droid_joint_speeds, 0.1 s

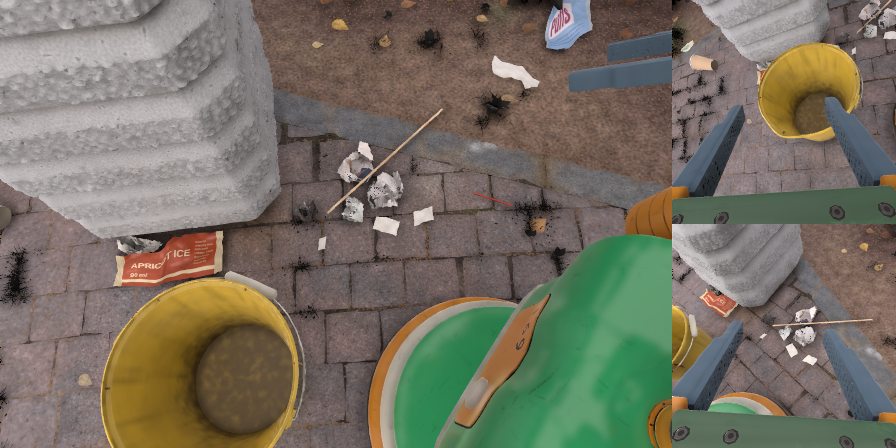R joints 95 135 -20 134 -42 90 37, 206 -280 540, 75 6 -65, -17 -95 -28, 80. L joints 101 123 -55 112 132 -90 131, 256 328 510, 67 -39 -63, -67 -68 -29, 80. Torso joints 162. Camera 227 98 846, 25 -27 -93, -79 -62 -4

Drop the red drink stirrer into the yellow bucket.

[-0.08, -0.01, 0.03, -0.03, -0.01, -0.03, 0.00, 0.00, -0.07, 0.00, 0.00, 0.00, 0.01, 0.06, -0.03, 0.00, -0.106]
